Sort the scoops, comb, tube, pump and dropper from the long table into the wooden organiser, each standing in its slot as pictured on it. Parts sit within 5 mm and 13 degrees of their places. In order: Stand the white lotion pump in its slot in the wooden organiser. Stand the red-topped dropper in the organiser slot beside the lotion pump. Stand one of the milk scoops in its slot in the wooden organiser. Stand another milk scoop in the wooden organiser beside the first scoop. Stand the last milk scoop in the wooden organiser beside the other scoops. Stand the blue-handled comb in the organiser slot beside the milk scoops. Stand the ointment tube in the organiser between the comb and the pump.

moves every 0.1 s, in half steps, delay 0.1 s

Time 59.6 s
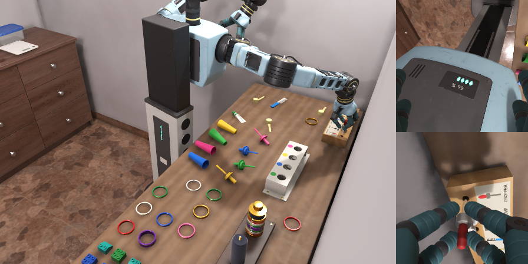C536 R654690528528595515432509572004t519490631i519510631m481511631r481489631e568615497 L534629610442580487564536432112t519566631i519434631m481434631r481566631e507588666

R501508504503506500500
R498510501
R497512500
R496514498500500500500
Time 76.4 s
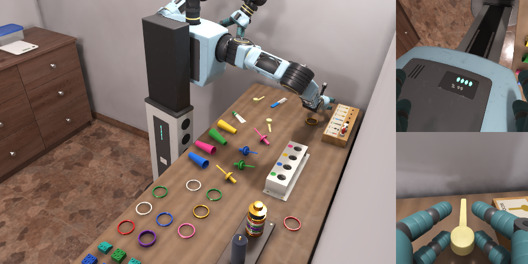C536 R655700591555539574580500440019t519482631i519518631m481520632r481480632e587627507 L534629610442580487564536432112t519566631i519434631m481434631r481566631e507587666

R497448500m500491497
R499420498500502506500
R502404499498506513500m500491497r500509497
R506410498497510524500e469478479 Le502502496
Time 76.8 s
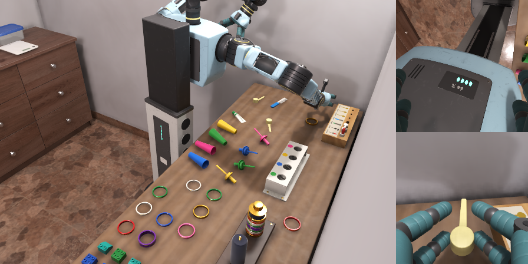C536 R656693591555540573580500440019t519482631i519518631m481520631r481480631e583626505 L534629610442580487564536432112t519566631i519434631m481434631r481566631e507587666

R509424498495514534500m500490497e484472490 Le503504497
R507446496493516541500r500510497e496474498
R506460498492518543500m500490497
R503472497494520545500
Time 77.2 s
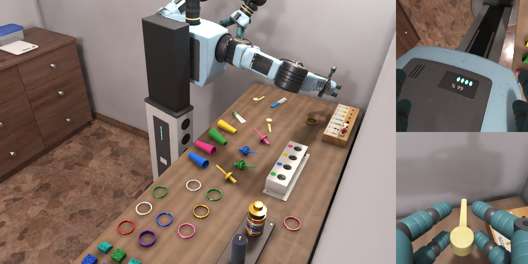C536 R657681590552551568575511434019t519482631i519518631m481519631r481480631e579622502 L533629610442580487564536432112t519566631i519434631m481434631r481566631e507588666

R500478497494520545500m500489497r500511497
R497484497494520545500r500511496
R495488497492520543500
R493490498494522542500r500512496
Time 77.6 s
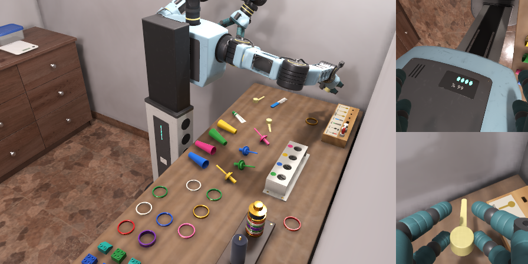C536 R658677589544566561562526426019t519482631i519518631m481519631r481480631e581621503 L534629610442580487564536432112t519566631i519434631m481434631r481566631e507588666

R490492501494522542500m500488496
R490494501492522543500r500512496
R487496503494522545500
R485496505494522545500m500487496r500513496
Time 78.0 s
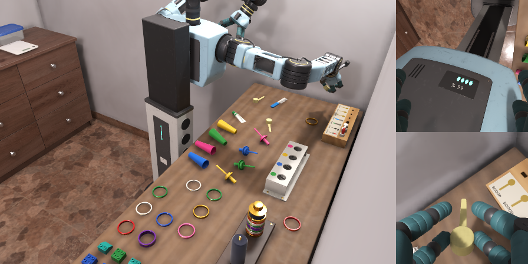C536 R657677589534578553545536418019t519482631i519518631m481519631r481481631e585621506 L534629610442580487564536432112t519566631i519434631m481434631r481566631e507588666

R482496507494522542500
R479498510494522542500
R479498513494522542500r500514496
R478498514492522543500m500487496
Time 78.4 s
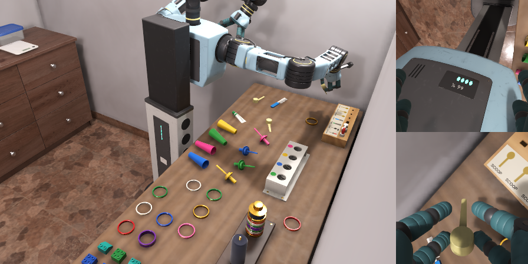C536 R654677590519586547524542413019t519482631i519518631m481519631r481481631e589623510 L534629610442580487564536432112t519566631i519434631m481434631r481566631e507588666

R476498518492522543500m500486496
R476498521492522543500
R474498525494522545500m500486495r500515495
R472498526494522545500
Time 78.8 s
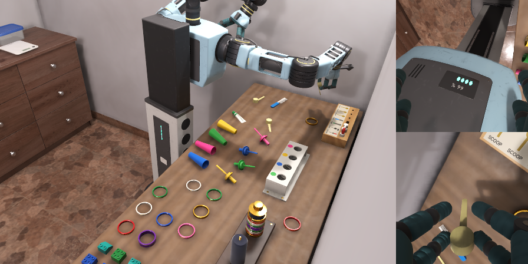C536 R650677592503591542502542409019t519482631i519518631m481519632r481481632e594624515 L534629610442580487564536432112t519566631i519434631m481434631r481566631e507588666

R472500529495522544500m500486495
R472500532494522542500
R470502536494522542500m500485495r500516494
R471504540492520543500
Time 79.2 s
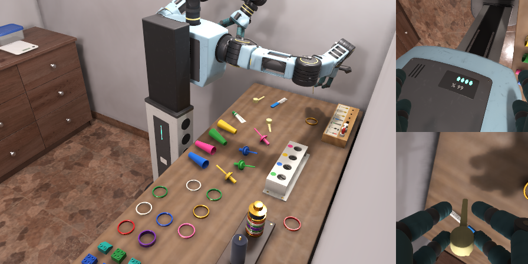C536 R647677596487591539483537409019t519482631i519518631m481519631r481481632e599626521 L534629610442580487564536432112t519566631i519434631m481434631r481566631e507588666

R471506543494520545500
R469510547495518546500
R469514550495518546500m500485494r500517494e524514556
R469522553495516546500e524516561
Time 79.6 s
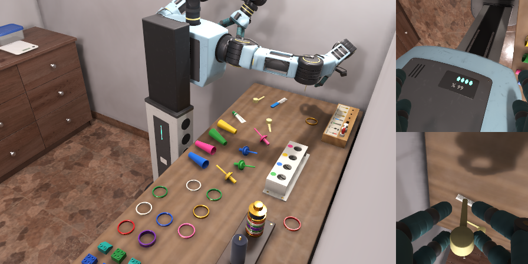C536 R641678603467586539462526411019t519482631i519518631m481519631r481481632e604629529 L534629610442580488564536432112t519566631i519434631m481434631r481566631e507588666

R469532556494516545500
R470554554495514544500m500484494r500517493
R472576553495510541500
R479594537498506528500r500518493
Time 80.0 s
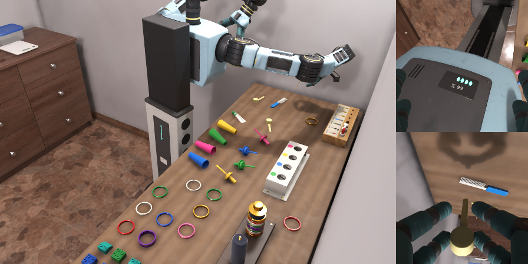C536 R636683612449576540450511414019t519482631i519518631m481519631r481481632e607632540 L534629610442580488564536432112t519566631i519434631m481434631r481566631e507587666

R487596519
R501582502500502506500
R514562488r500518493
R524540482
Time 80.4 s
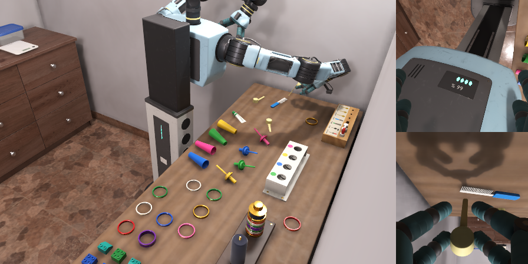C536 R634698617440570540447503415019t519482631i519518631m481519631r481481631e608639549 L534629610442580487564536432112t519566631i519434631m481434631r481566631e507587666

R529526478m500483494
R531514478496502493500r500519493
R531510478491502487500
R530506477486502478500r500519492
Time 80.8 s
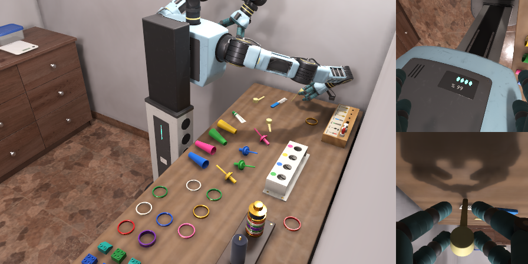C536 R639704614441570540446503416019t519482631i519518631m481519631r481481631e608642555 L534629610442580487564536432112t519566631i519434631m481434631r481566631e507587666

R530506477482502473500
R527504479480502467500
R523502483477502464500m500482493r500519492
R518500487476502463500r500517493
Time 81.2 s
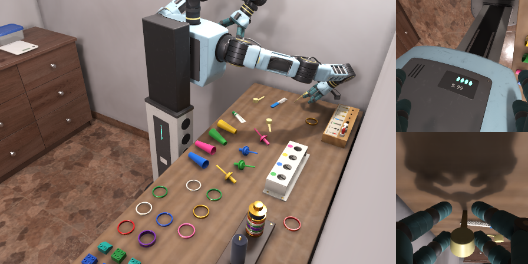C536 R645706610451580534446503416019t519482631i519518631m481517631r481484630e608640553 L533629610442580487564536432112t519566631i519434631m481434631r481566631e507587666

R514498488476502463500m500505502r500495503
R509496492475502461500m500509503r500490504
R506494495473502463500m500510503r500489504
R503494495473502463500r500491503
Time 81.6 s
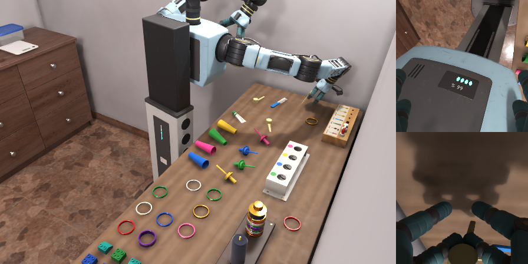C536 R648706608470593523445503416019t519482631i519518631m481510629r481491628e608636547 L534629610442580487564536432112t519566631i519434631m481434631r481566631e507588666

R503492497474500464500
R500492497476500463500m500502501
R499492498476500463500
R497492500475502461500
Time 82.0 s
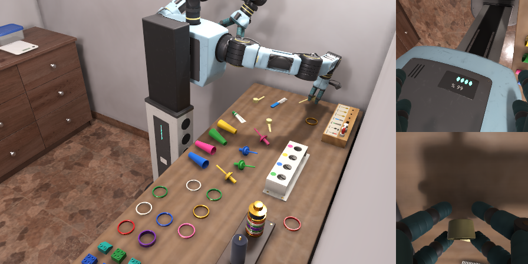C536 R649706607490599509445502416019t519482631i519518631m481517630r481483631e608633544 L534629610442580487564536432112t519566631i519434631m481434631r481566631e507588666

R496492501475502461500e504486507
R497492503475500461500
R497492503476500463500
R494492502474500464500
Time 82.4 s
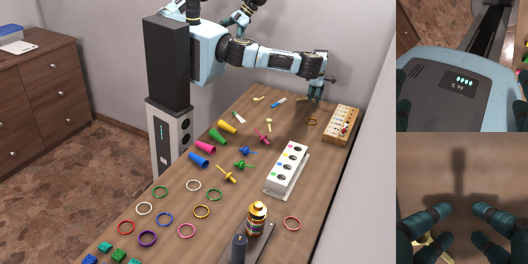C536 R650705606512599495445502416019t519482631i519518631m481518631r481483631e608631544 L534629610442580487564536432112t519566631i519434631m481434631r481566631e507588666

R493492501474502464500
R493490504476502463500
R493486504476502463500
R491470505477500464500
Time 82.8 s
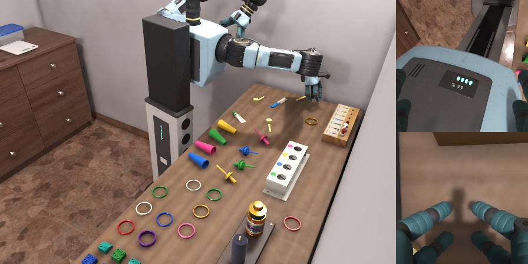C536 R650704606532593481445502416019t519482631i519518631m481518631r481483631e609630547 L534629610442580487564536432112t519566631i519434631m481434631r481566631e507588666

R491454505477500464500
R490442506478500466500e505484530
R488440505480500467500e505480530
R491448505482500473500
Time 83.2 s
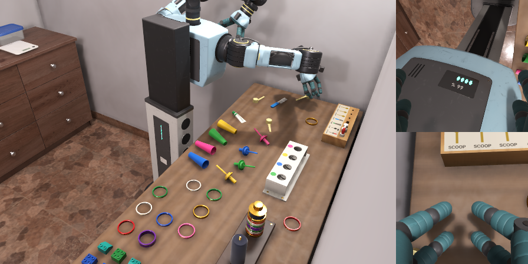C536 R649699607548583471445502416019t519482631i519518631m481518631r481483631e610630551 L534629610442580487564536432112t519566631i519434631m481434631r481566631e507588666

R491458502485500479500
R494472502491500487500
R496484501
R497494500497500497500
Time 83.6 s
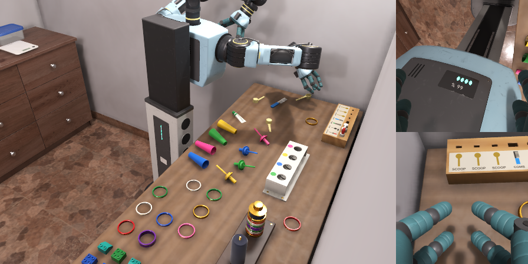C536 R648690607560572464446503416019t519482631i519518631m481518631r481483631e610627555 L534629610442580487564536432112t519566631i519434631m481434631r481566631e507588666

hold
R497498500
hold
hold
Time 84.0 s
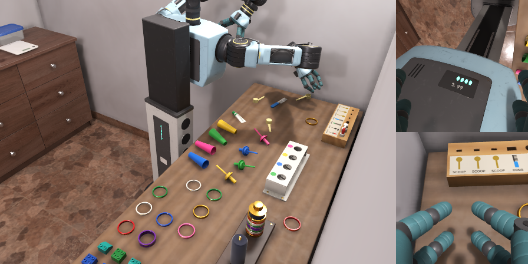C536 R649689607561570463446503416019t519482631i519518631m481518631r481483631e610627555 L534629610442580487564536432112t519566631i519434631m481434631r481566631e507588666

hold
hold
R498506507499494496500t500498500i500502500m500502500r500498500
R497512515498484491500
R497520527495474488500
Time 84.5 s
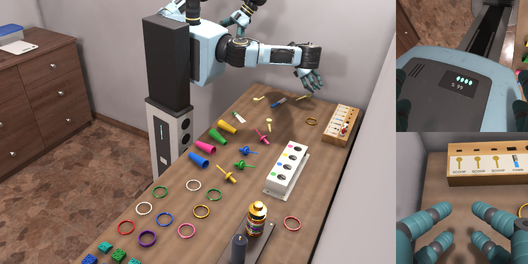C536 R648689608561570463446503416020t519482631i519518631m481518631r481482631e610627555 L534629610442580487564536432112t519566631i519434631m481434631r481566631e507588666

R495526534494466484500
R493528541494462484500
R488532544493458482500
R482532547494454484500
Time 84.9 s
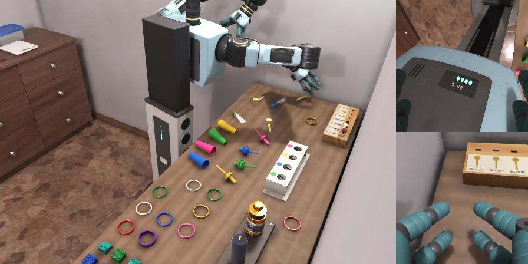C536 R649693613572564472461504408023t519480631i519520631m481520631r481481631e610629557 L534629610442580487564536432112t519566631i519434631m481434631r481566631e507588666

R478532548494454484500
R474530546494454487500
R471528543494458490500
R472524535495464491500
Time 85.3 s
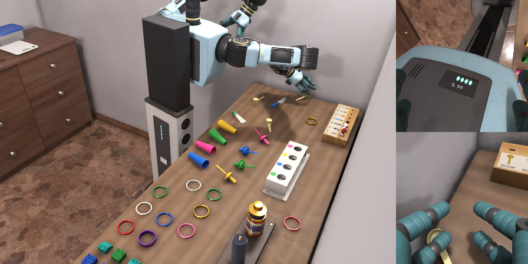C536 R646699621582556490486502401023t519480631i519520631m481520631r481481631e610631560 L534629610442580487564536432112t519566631i519434631m481434631r481566631e507588666

R477518525498472494500
R485510516
R491504508
hold
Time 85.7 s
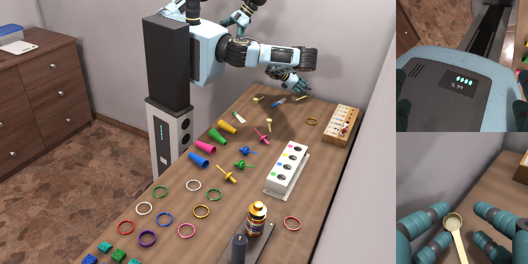C536 R643702626585553502502500400023t519480631i519520631m481520631r481481631e610633561 L534629610442580487564536432112t519566631i519434631m481434631r481566631e507588666

hold
hold
R500514500499498498500
R500530500
R500540500
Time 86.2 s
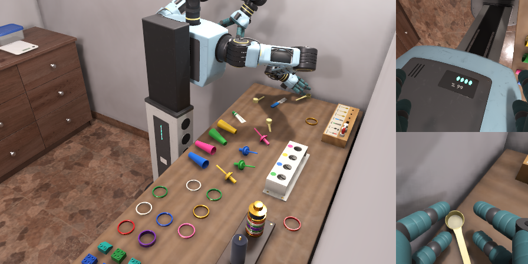C536 R642703627585553504504500400023t519480631i519520631m481520631r481481631e610633561 L534629610442580487564536432112t519566631i519434631m481434631r481566631e507588666

R500540500
R500532500
R497522500
hold
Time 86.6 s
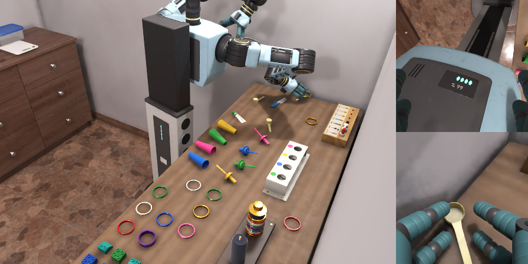C536 R643709627585553504505500400023t519480631i519520631m481520631r481481631e609636564 L534629610442580487564536432112t519566631i519434631m481434631r481566631e507588666

hold
hold
Rt500505500i500495500m500495500r500505500
hold
Rt500505500i500495500m500495500r500505500
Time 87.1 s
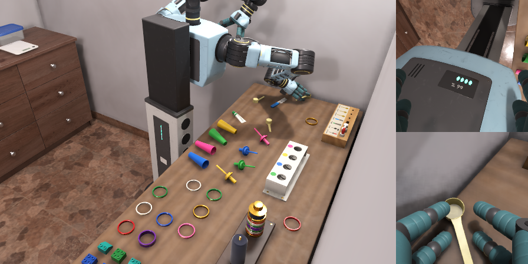C536 R643711627585553504505500400022t519481631i519519631m481519631r481481631e609637564 L534629610442580487564536432112t519566631i519434631m481434631r481566631e507588666

Rt500505500i500495500m500495500r500505500
Rt500505500i500495500m500495500r500505500
Rt500503499i500496499m500496499r500504499
Rt500504498i500493497m500492497r500508497
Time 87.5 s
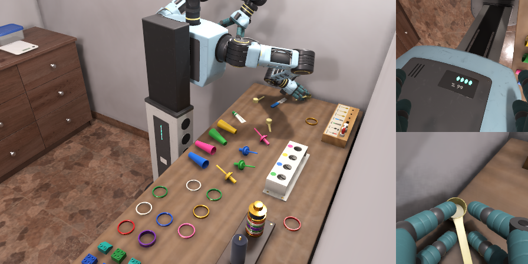C536 R643711627585553504505500400009t519488631i519513631m481513631r481487631e609637564 L534629610442580487564536432112t519566631i519434631m481434631r481566631e507588666

Rt500503498i500494497
Rt500504499i500493498m500491497r500509497
R497498497500506500500t500503499r500509497
R496498493500514500500
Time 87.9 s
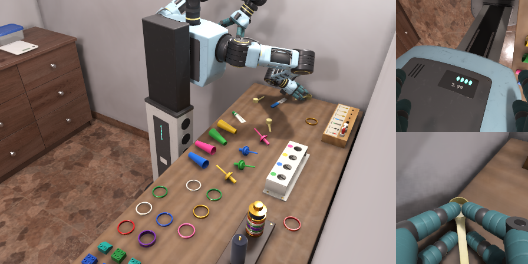C536 R643711627585553504505500400000t519492629i519507629m481512631r481488631e609637564 L534629610442580487564536432112t519566631i519434631m481434631r481566631e507588666

R495496488500524500500i500498499m500492497e497504524
R493496485500530500500t500499500i500501500m500495498r500505498e496504530
R493496482500534500500
R492498481500538500500
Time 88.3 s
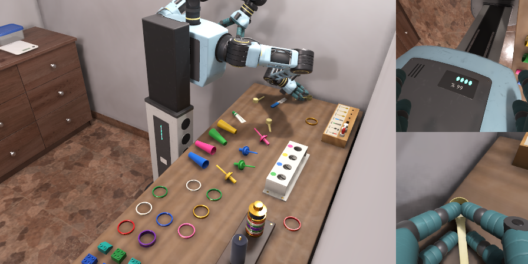C536 R642711625585553497497500400000t519492629i519506629m481512631r481488631e609637567 L534629610442580487564536432112t519566631i519434631m481434631r481566631e507588666

R493498480500540500500t500503500i500497499m500492497r500509497
R492498478500540500500
R492498478499540498500
R493498480500540500500t500497501i500504502m500498500r500502500e492506531
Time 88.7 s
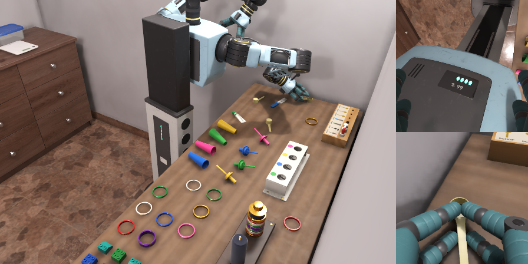C536 R641711621582553477473500404000t519492630i519506629m481512631r481488631e608639571 L534629610442580487564536432112t519566631i519434631m481434631r481566631e507588666

R493498480500540500500t500497501e493498535
R493498480500538500500
R493498480499538498500m500497500r500504499
R493498482500534500500m500496499
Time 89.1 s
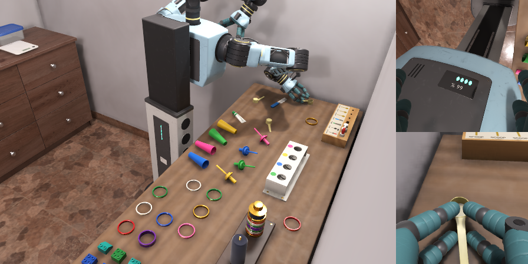C536 R641711618576553462455500411002t519490631i519509630m481512632r481487632e607640576 L534629610442580488564536432112t519566631i519434631m481434631r481566631e507588666

R494500484500530500500
R494500487500522500500t500494500i500507500m500502498r500498498
R496500493500514500500t500490500i500510500m500507498r500493498
R497498497500508500500m500508499r500492498
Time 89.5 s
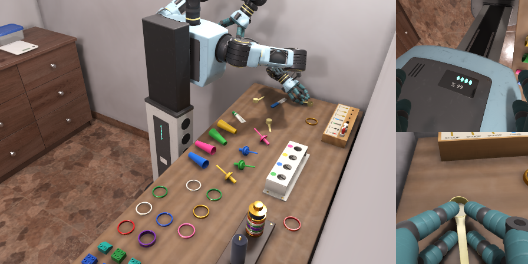C536 R640711614566553447438500422006t519489631i519511631m481512632r481487632e606641578 L534629610442580487564536432112t519566631i519434631m481434631r481566631e507588666

R499498498i500506500m500507500
Rr500496500
Rm500501500r500499501
hold
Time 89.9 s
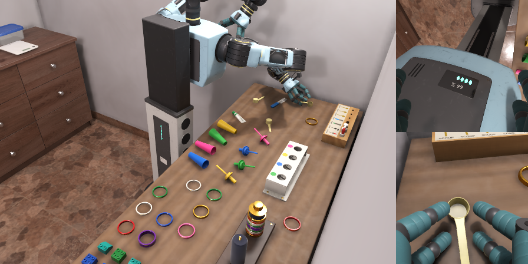C536 R640711614564553445435500424023t519480631i519520631m481520631r481480630e605642579 L534629610442580487564536432112t519566631i519434631m481434631r481566631e507588666

hold
R497486500
R499474498
R500458497504498505500
